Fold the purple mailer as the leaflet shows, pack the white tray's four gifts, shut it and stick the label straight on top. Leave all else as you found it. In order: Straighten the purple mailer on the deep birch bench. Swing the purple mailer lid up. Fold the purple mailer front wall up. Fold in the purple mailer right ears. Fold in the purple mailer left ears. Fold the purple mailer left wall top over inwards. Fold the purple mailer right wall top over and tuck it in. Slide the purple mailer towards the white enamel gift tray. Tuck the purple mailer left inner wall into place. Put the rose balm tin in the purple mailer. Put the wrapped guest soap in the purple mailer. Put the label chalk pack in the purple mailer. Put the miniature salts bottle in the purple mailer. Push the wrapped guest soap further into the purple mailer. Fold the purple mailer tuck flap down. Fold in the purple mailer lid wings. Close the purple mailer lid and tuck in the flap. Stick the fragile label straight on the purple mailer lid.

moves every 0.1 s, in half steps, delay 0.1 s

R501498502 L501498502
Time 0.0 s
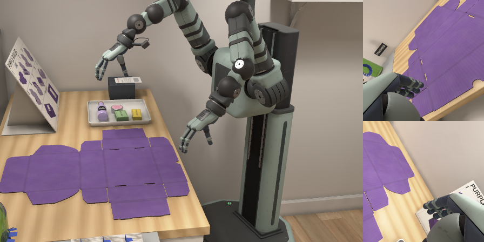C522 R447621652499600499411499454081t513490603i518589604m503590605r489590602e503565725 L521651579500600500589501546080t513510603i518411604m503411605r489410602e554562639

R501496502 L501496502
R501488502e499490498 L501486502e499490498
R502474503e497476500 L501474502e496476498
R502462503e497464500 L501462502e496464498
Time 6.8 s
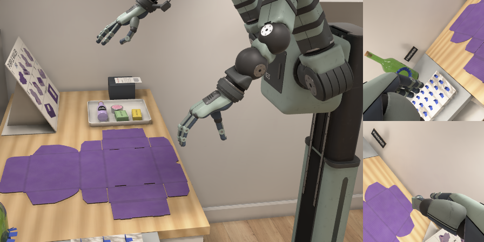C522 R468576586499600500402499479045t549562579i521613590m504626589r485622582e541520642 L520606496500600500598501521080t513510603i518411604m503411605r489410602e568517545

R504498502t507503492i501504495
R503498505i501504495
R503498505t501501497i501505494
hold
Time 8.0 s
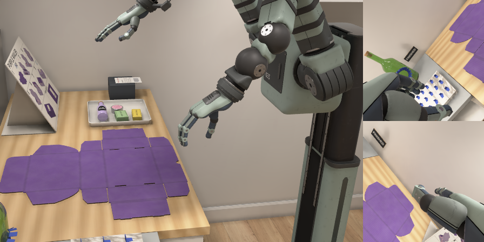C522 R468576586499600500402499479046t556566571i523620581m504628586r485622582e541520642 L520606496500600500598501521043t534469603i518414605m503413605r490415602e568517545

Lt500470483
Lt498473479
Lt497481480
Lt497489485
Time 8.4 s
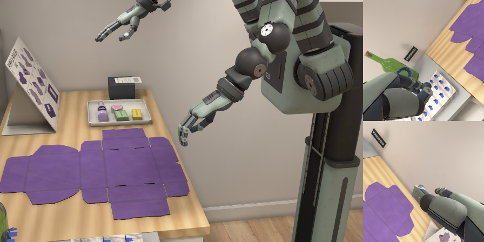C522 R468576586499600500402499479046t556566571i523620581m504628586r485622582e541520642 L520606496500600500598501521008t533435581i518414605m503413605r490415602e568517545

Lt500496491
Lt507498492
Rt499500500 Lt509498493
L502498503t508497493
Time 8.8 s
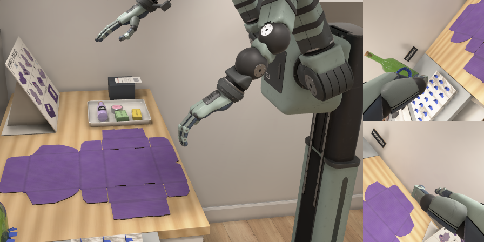C522 R468576586499600500402499479046t556566571i523620581m504628586r485622582e541520642 L520606496500600500598501521003t538430569i518414605m503413605r490415602e568517545

Lt506497494
Lt504498495
L504498502
Rt501500500 Lt501499498
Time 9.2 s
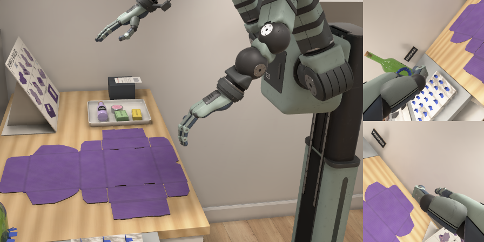C522 R468576586499600500402499479046t555566570i523620581m504628586r485622582e541520642 L520606496500600500598501521001t544427562i518414605m503413605r490415602e568517546

hold
L501500502
L498506504499504498500
L493518507498508494500e488506489
L488534514498514490500e481510484
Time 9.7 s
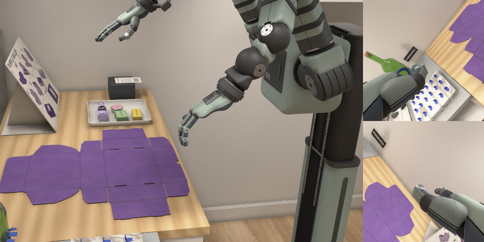C522 R469576586499600500402499479046t556566571i523620581m504628586r485622582e541520642 L519607496501600499598500519000t545426562i518414605m503413605r490415602e567517545

L484548519498520487500e474516477
L478562525497526485500e468520471
L473572534496532483500e463526468
L470580544496536483500e457530464
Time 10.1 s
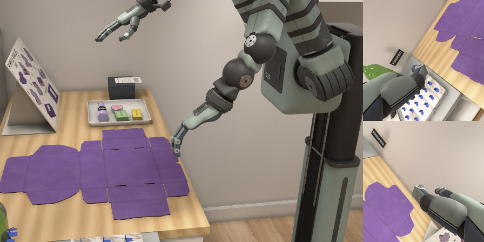C522 R468576586499600500402499479046t556566571i523620581m504628586r485622582e541520642 L515619500511599496599490503000t545426562i518414605m503413605r490415602e561521539

L466586553497540485500e454538459
L464590564499542488500t500500499e453544455
L464592574502544489500e454552452
Rt499500500 L461586584503544493500t499500499e457556452
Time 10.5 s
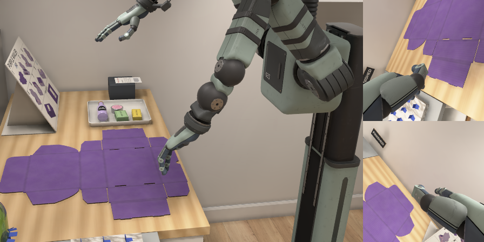C522 R468576586499600500402499479046t556566571i523620581m504628586r485622582e541520642 L507640514520597490593478470000t544426561i518414605m503413605r490415602e551530530

L460580592506542498500e459560453
L459568595507540503500t501500500e462564453
L459556595509536506500e467568453
L457544592511530509500e472568454
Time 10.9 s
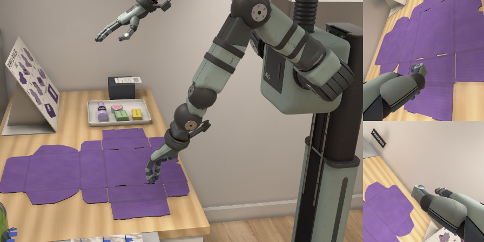C522 R468576586499600500402499479046t555566571i523620581m504628586r485622582e541520642 L498654531517598488582479446000t544426561i518414605m503413605r490415602e544543520

Rt501500500 L456532583511522512500e478570455
L456520573511518512500e484568457
L457510560511514512500e488566462
L458504544508508511500e493560466
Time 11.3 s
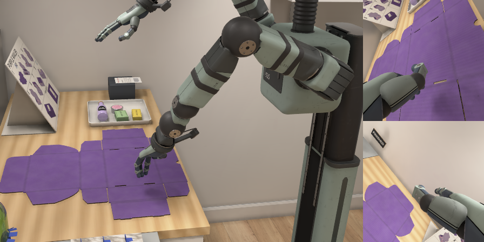C522 R468576586499600499402499479046t556566571i523620581m504628586r485622582e541520642 L488661548509599494573489432000t545426561i518414605m503413605r490415602e540557511

L460498530508504511500e497556468
L465496520507502510500e501550470
L470494509506500508500e502546474
L475494503503498505500e502536482
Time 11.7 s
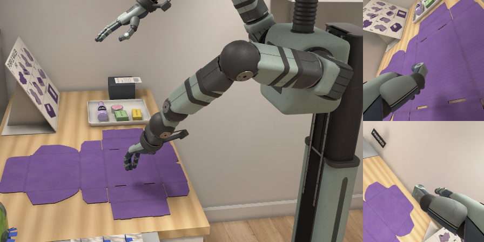C522 R468576586499600500402499479046t556566571i523620581m504628586r485622582e541520642 L480661553501600499571498430000t545426561i518414605m503413605r490415602e540567505

L480494499503498505500t499500500e501530487
L486496498502498503500e501520492
L493498497e501516494
Le500510497
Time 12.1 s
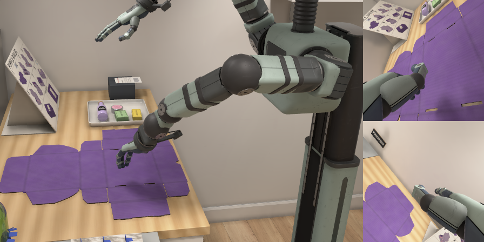C522 R468576586499600500402499479046t556566571i523620581m504628586r485622582e541520642 L475660553499600501572501431000t545426561i518414605m503413605r490415602e541571503

hold
Rt499500500
hold
hold
R501534519500488500500t499500499
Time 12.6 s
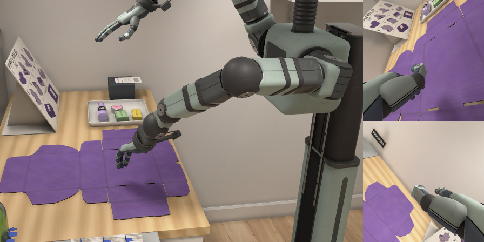C522 R468576586499600500402499479046t556566571i523620581m504628586r485622582e541520642 L475660553499600501573501431000t544426561i518414605m503413605r490415602e541572502

R503582542500470500500
R501614560498460501500t501500500
R502620565497458500500
R503618564497458500500
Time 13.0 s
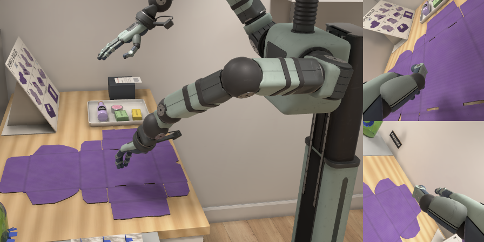C522 R468597597499600499410499455046t556566570i523620581m504629586r485622582e534526659 L475660553499600501573501431000t544426561i518414605m503413605r490415602e541572502

R505618560500458500500 L503498500
R506616557500458500500
R503618557498458501500
R503618559498458501500e465580554
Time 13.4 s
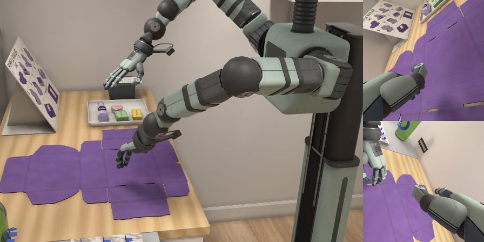C522 R469622609499600499428499430046t556566571i523620581m504629586r485622582e527539674 L475660553499600501573501431000t544426561i518414605m503413605r490415602e541572502

R501618560500458500500e468582545
R501618560500458500500
R502616558498460501500
R502616558498458501500
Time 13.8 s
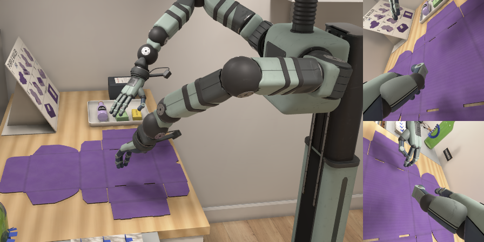C522 R468651623500600498455498410046t556566571i523620581m504629586r485622582e521556681 L475660553499600501573501431000t544426561i518414605m503413605r490415602e541572502

R502616558498458501500
R503582542500470503500
R503534518
R503502500501498502500t499500500
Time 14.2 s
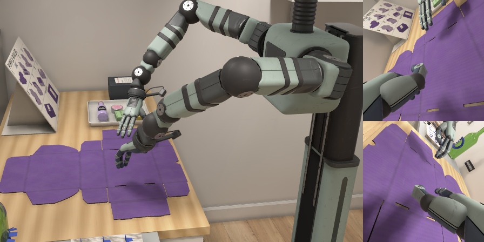C522 R468665631499600498472498404046t556566571i523620581m504628586r485622582e517567681 L475660553499600501573501431000t544426561i518414605m503413605r490415602e541572502

hold
hold
hold
hold
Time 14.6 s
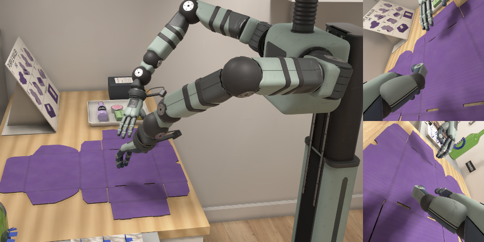C522 R468665630499600498472498404046t555566570i523620581m504628586r485622582e517567681 L475660553499600501573501431000t544426561i518414605m503413605r490415602e541572502

R500498497t501500500
hold
hold
hold
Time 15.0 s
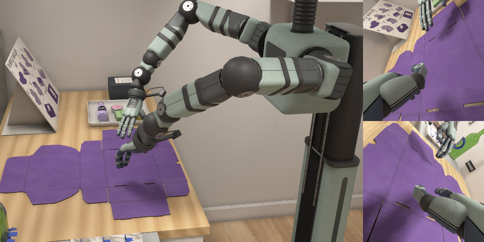C522 R468665630499600498472498404046t556566571i523620581m504628586r485622582e517567681 L475660553499600501573501431000t544426561i518414605m503413605r490415602e541572502

R500526500 L501526502501500502500
R498550501 L500550503
R498556501 L498556501
R498542501 L498542501
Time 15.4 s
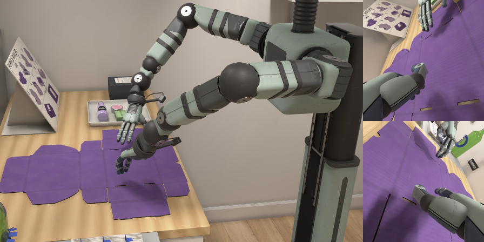C522 R467673630499600498472498404046t556566571i523620581m504628586r485622582e514573679 L475668553499600501572502431000t544426561i518414605m503413605r490415602e539577504

R503534500 L503534500t499500500
R504528499500500500500 L503528500
R503516498 L504516499t501500500
Rm500499502 L506516498500498497500
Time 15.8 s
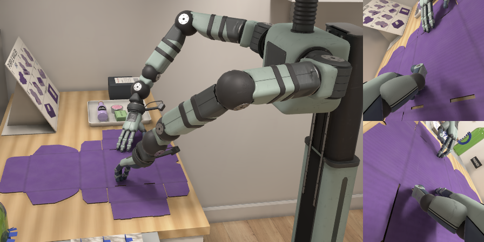C522 R468678631499600498472497404047t556566571i523620581m503630583r485622582e513578677 L474672554497600502573504431000t544426561i518414605m503414604r490415602e539581505

Rm501497504 L503514498m500498502
Rt499500500m502495507 Lm500500502
R504504499m502492509 L508514497m500501502
R523504494m502490511 L526514492m500500502
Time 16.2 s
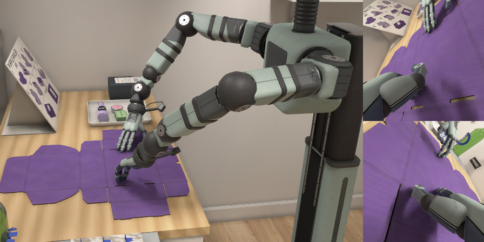C522 R468679630498600497472496404047t556566570i523620581m503630584r485622582e513578677 L474672554496600503573505432000t545426561i518414605m503415605r490415602e539581504

R542504490m502493508 L547514487m500499502
R558504489m504495506e505490511 L560514485
R562504491t501500500m507498502 L565512484m503512502
R561504489m510501499 L565510484m504516502
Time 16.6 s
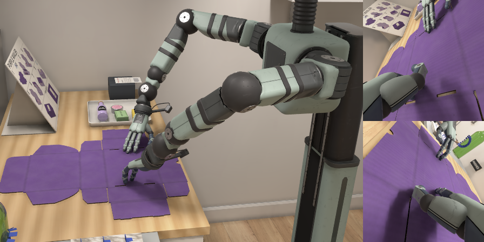C522 R476679628498600496471496404047t556566571i523620581m502630584r485622582e515576681 L483673552496600503573505432005t545426561i518413605m502404604r490415602e543579498

R560504487m511504494 L563510482i500502500
R557502487 L563512482m502513502
R557502487m502504494 L563512482t500499499i500502500
R557500487m495502498r501499502 L563512482e525500473
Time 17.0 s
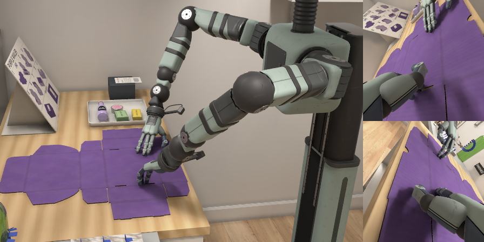C522 R489679625499600497471497404049t556566571i522621580m511634578r484623580e516574683 L495673549496600503573505432001t545426560i518415605m504408605r490415602e548577492

R557500487502498499500i501499502m493498503r501498503 L563510482t499500499i500502501
R555500488i501498502m494496506r502497504 L563512482i500506502
R554500489i501497503m496495507r502496505 L562512483t500500501
R552500488i502499500m498494507r503498502e504502509 L562512483t501500501i500506502
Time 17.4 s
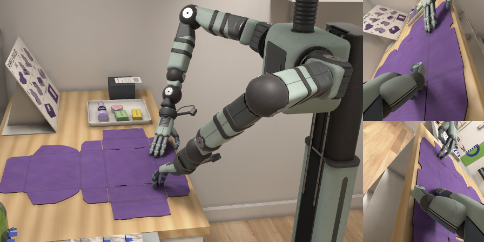C522 R500679622499600497472497404047t556566571i522620582m504632582r485622582e518573684 L506673546496600503573505432000t545425560i517418606m504409605r490415602e554577486

R551502489i502499500m498493508r502501498 L559512483i500503501
R534502493m499493508r502504495 L542512487i500498500
R516504498i499501500m501492509r501504495 Li501495499
Rt499500500m505491509r499504495 Li501493498m501510502
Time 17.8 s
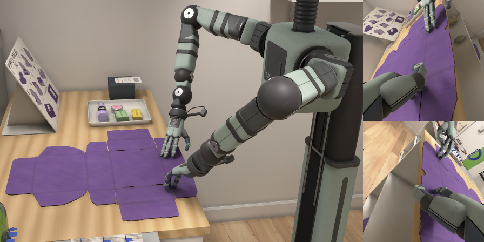C522 R505679621499600497472497404047t556566571i524621581m500630585r487624579e518574686 L512673545496600503573505432001t545425561i518415606m504410605r490415602e558577483

Rm508493508r498501498
R506504501m511493506r498499501 L514512495i501496498
R523504498t499500499m511493506r499497503 L527512490i500501500
R543504492m511495505r500497503 L547512487i499503501
